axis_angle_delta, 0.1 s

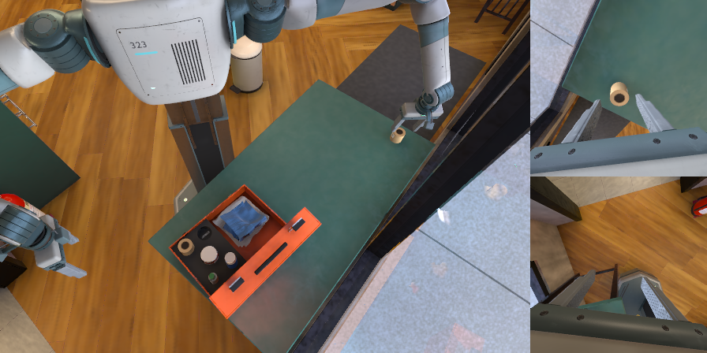R 422 -396 184, 0 0 -100, -97 -26 0, 100. L 131 793 90, -22 4 -97, -19 -98 0, 75. Base. Camera 790 96 1103, -48 10 -87, 21 98 -1

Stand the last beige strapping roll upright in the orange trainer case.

right position: 0.0 0.0 0.0; rotation: 0.99 0.16 0.00 0.1
left position: -0.4 0.0 -2.3; rotation: -0.72 -0.03 -0.70 0.7
base: 0.0 0.0 0.0
